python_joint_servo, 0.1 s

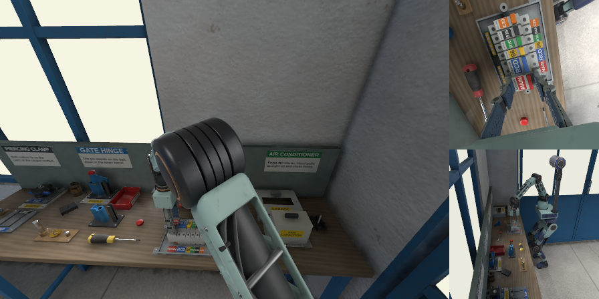R joints -48 33 -14 91 9 57 125, 449 329 951, 0 0 -100, -100 5 0, 44. Torso joints 340. Base. Camera 11 133 1505, 89 -2 -47, -2 -100 0
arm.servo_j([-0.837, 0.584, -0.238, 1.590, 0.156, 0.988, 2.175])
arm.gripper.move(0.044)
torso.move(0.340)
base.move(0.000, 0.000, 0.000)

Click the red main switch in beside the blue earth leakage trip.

arm.servo_j([-0.836, 0.586, -0.238, 1.592, 0.156, 0.984, 2.175])
arm.gripper.move(0.033)
